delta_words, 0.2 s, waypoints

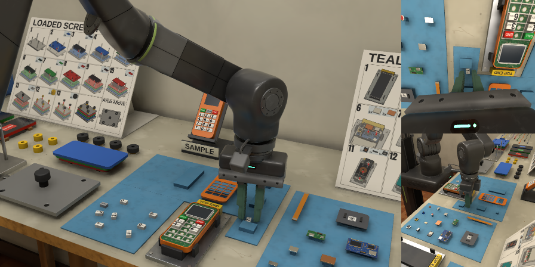R 94 437 644, 0 100 0, -96 0 29, 17. Camera 454, 0 40 92, 100 -1 0

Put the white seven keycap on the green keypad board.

R right 0 tipaway 0 close 9
